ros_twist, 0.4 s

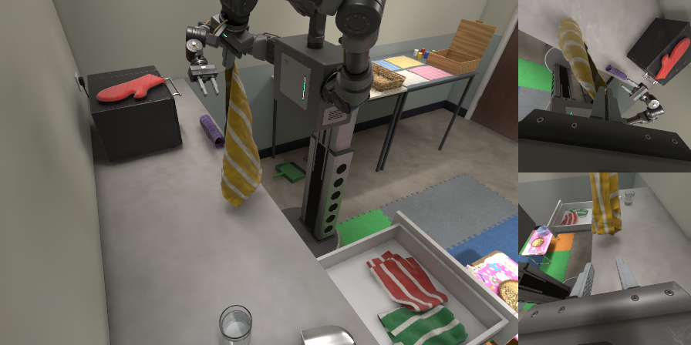R 445 -124 1218, -1 84 -54, 99 8 12, 40. L 485 204 1445, -2 -47 -88, 38 -82 43, 2. Camera 780 1005 1739, -34 -70 -63, -90 44 0

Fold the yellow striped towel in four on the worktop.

right_twist: {linear: {x: 0.000, y: 0.000, z: 0.000}, angular: {x: 0.00, y: 0.00, z: 0.00}}
right_gripper: {position: 0.040}
left_twist: {linear: {x: 0.000, y: 0.000, z: 0.000}, angular: {x: 0.00, y: 0.00, z: 0.00}}
left_gripper: {position: 0.002}
